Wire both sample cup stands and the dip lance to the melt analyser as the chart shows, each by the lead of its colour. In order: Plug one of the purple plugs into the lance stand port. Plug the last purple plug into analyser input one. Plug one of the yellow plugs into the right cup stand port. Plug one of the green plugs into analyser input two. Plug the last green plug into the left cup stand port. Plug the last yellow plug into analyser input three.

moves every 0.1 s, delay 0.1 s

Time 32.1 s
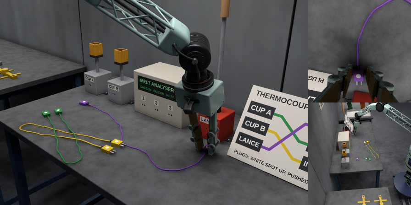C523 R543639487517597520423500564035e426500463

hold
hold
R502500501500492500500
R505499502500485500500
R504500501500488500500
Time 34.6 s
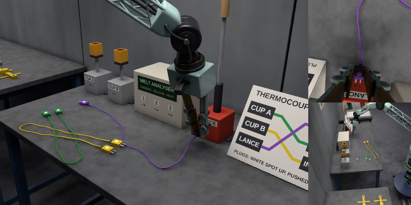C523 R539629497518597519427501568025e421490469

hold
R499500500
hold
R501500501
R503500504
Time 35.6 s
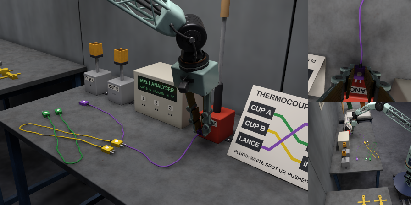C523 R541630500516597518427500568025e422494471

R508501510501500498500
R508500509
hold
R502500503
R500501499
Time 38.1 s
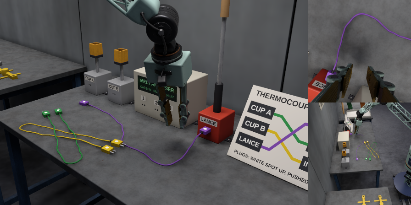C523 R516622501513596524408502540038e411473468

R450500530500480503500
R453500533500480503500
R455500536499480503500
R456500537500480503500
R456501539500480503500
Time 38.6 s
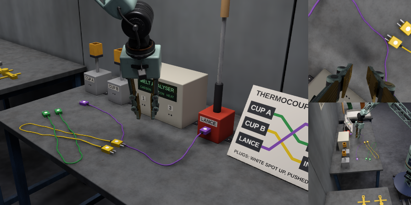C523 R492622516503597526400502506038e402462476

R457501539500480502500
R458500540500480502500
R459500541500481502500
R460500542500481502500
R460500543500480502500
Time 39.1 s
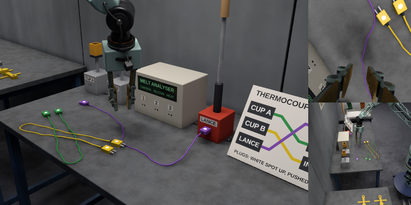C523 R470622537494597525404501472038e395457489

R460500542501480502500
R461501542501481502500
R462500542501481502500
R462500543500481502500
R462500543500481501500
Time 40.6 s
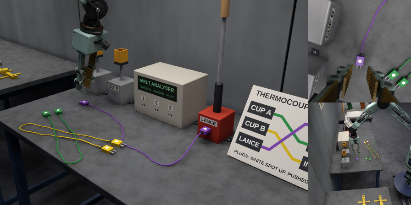C523 R427622585477597512450500413038e377457526

R500509500
R500519500500501500500
R501529500
R501532500500501500500
R501528500
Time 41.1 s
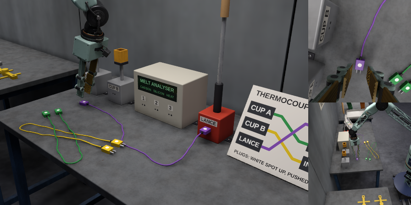C523 R427630585477596513450499414038e380461527

R500522500
R500513500501501499500
R500509500
R500505499
hold
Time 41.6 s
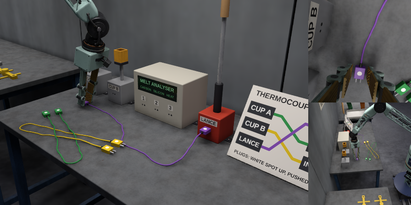C523 R427639585477596514448500414038e384468530

hold
R499500500500500500462
hold
R500500500
hold
hold
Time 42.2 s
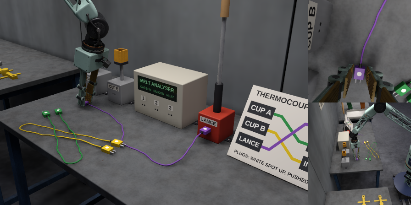C523 R427639585477596514448500414028e384468530

hold
R500499500
R500496500
R501492499500501500500
R503486497500503500500
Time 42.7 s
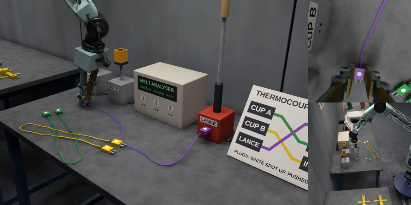C523 R427639585477596514448500414025e384467529

R507481495500506500500
R511476492500511500500
R515475490500515500500
R518479488500517501500
R520483486500518501500
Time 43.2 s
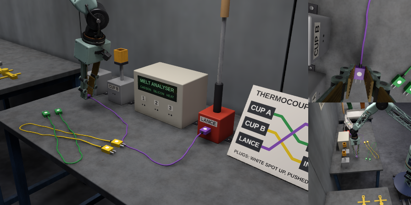C523 R431629582480597517436500423025e382460523

R521489486500519501500
R521492486499520500500
R521496486499520499500
R520498486500519499500
R520499485500519499500
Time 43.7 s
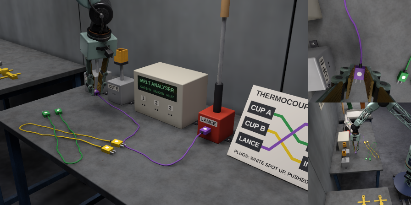C523 R442623575486596523414499450025e383457515

R520500485500519499500
R519501486499519499500
R520500486499520499500
R520500486499520499500
R520500486500519499500
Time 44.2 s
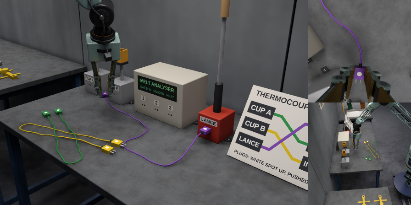C523 R452623567495596526402499482025e385455509

R520500485500519499500
R520499485500519499500
R520500486499520499500
R520501486499520500500
R521502485499519499500
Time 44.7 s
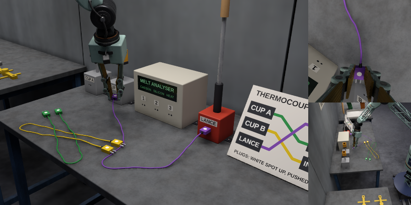C523 R463623560504596527402499518025e387455504

R520502485499519499500
R520505486499520499500
R520507486499520499500
R520510487500518499500
R518510490500516499500
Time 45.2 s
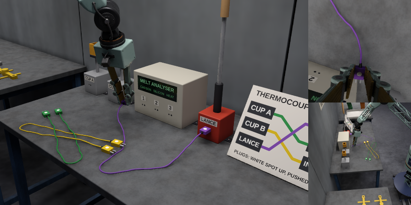C523 R474625553512597523414499551025e390456502

R516509493500513499500
R513508497499509499500
R508506499499505499500
R504503502
R502500501
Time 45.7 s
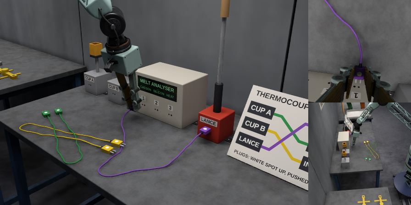C523 R481630549517597520426499567025e393461502

hold
hold
hold
R502500503
R505500506
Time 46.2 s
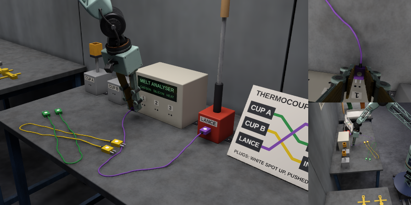C523 R482630550517597519426500567025e393461502

R507500508
R507500508
R507500508501501499500
R507500508
R508500509
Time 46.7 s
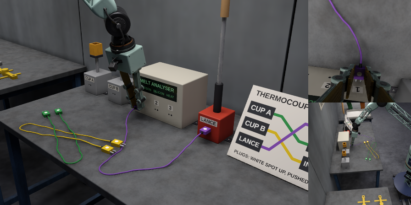C523 R485630553517597519427500568025e395463504

R508500509
R507500508
R505500505501500498500
R502500501
R499500499
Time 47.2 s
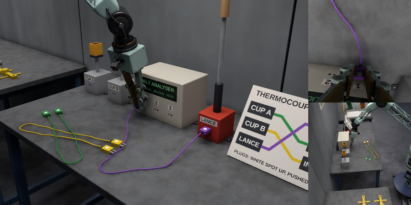C523 R486630555517597519426500568025e395465505

R499500498
hold
R499499499
hold
hold
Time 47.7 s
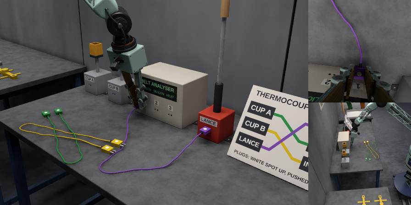C523 R486630555518596519427500568025e395464505

R500499500
R501499501499500501513
hold
R501500501
hold
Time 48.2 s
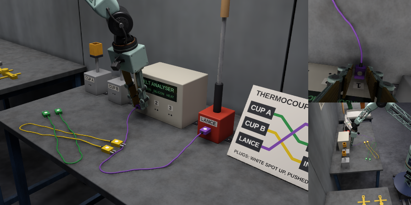C523 R487630555517597519426500568038e395465505

hold
R499497500
R499494499
R497490496500502500500
R496488492500504500500
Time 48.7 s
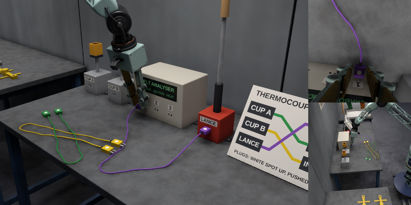C523 R486628555518596520426500568038e395464505

R494487487500507500500
R493488482500511500500
R492491478499515500500
R491495476499517501500
R491497474499518501500
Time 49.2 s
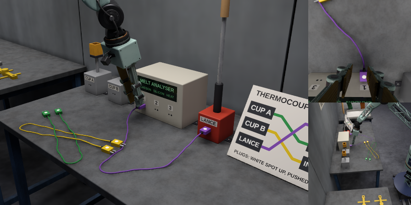C523 R483623547522596517440500580038e390456501

R492499473499519501500
R491499474499519500500
R491499475499519500500
R491499474499519501500
R492500474499519501500
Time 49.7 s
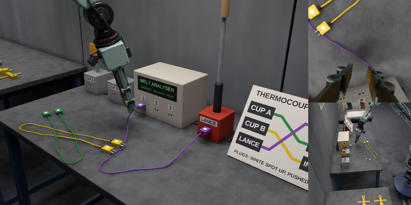C523 R478622533526596509471499596038e386450497

R492500474498519501500
R491500474498519501500
R491500474498519501500
R491500474499519500500
R492500474499519500500
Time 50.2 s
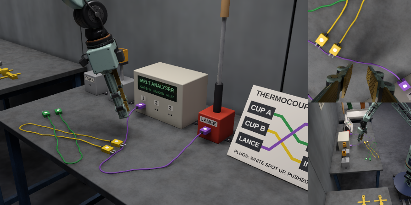C523 R473622519527596500504499600038e384447494

R491500474499519501500
R492500474498519501500
R492500475498519501500
R492500478499517501500
R493500481499514500500
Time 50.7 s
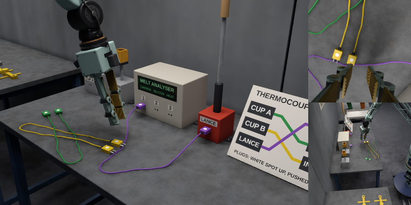C523 R469622506525597491538499593038e383445491

R495500486499509500500
R497500492499506501500
R499500496499503501500
hold
R500500500499500500500
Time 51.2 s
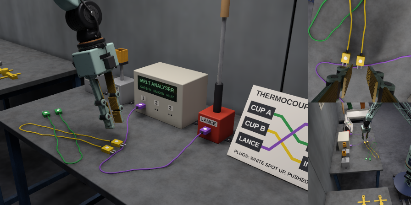C523 R467622501523597488549499587038e383444489

hold
hold
R500509500
R500519501
R501529501
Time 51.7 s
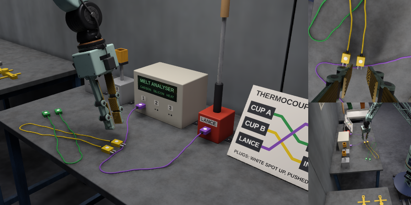C523 R467624501523597487549500587038e383445489

R500531501
R500528500
R500521500500499499500
R499513500
R500509500
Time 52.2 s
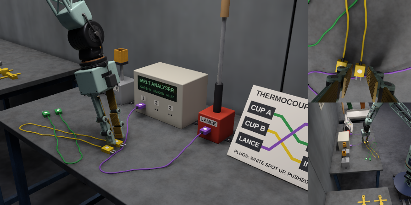C523 R467638501523596487549500587038e391454492

R500505500
hold
hold
R500500500500500500462
hold
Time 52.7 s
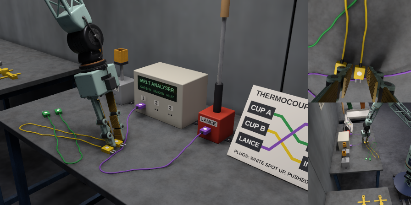C523 R467639501523596487548500587038e392455493

hold
hold
hold
hold
hold
R500497500
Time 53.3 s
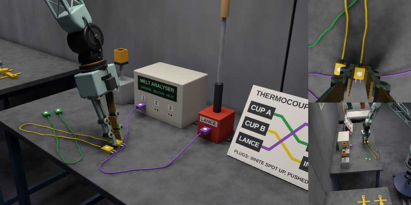C523 R467639501523596487548500587025e392455493

R500492502500499500500
R498485507500497500500
R496480513500494500500
R494476522500489501500
R492476530500485501500
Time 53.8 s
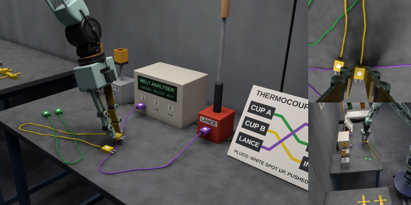C523 R466633505525596489543500590025e389451493

R491479536500483501500
R490484538501482500500
R490489539501481500500
R490493539501480501500
R489496539501480501500
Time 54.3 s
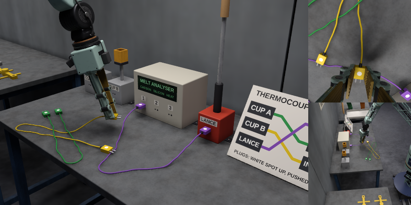C523 R461624524527596496512501599025e379445499

R490499539501481501500
R489500540502481501500
R489501540502480501500
R489502539502480500500
R489501539502480500500
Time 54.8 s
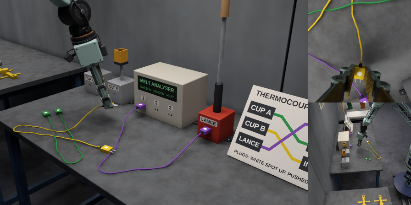C523 R456623544526597505477501597025e375444507

R489502539501481501500
R489503539501481501500
R490506540502480501500
R490508539502480500500
R491509538502482500500
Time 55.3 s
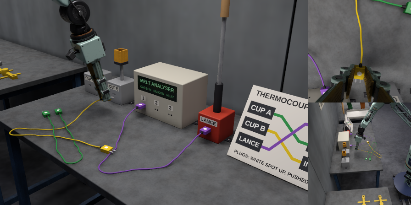C523 R451625564522597513445501583025e373447515

R492510535502484500500
R496510528501487501500
R499509522501491501500
R501506514502495501500
R502503507502498500500
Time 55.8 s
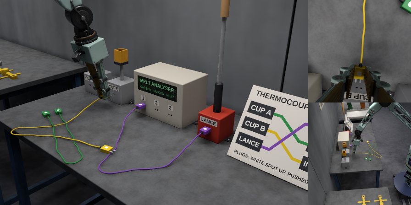C523 R448629579517597518427500569025e375453523

hold
hold
R500501500
R500500500
R501500501
R503500503
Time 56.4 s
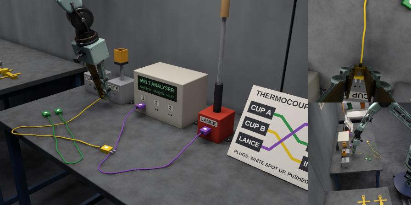C523 R448630580517596520427499568025e375454523

R505500506
R507500508
R507500508500500499500
R507500508
R507501508
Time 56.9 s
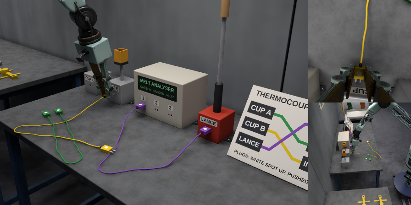C523 R451630583517597519427500568025e376456524

R509500509
R509500509
hold
hold
R502500501
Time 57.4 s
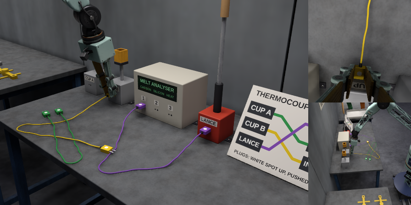C523 R453630586517597518426500568025e377458526

R499500499
hold
R499500499
hold
hold
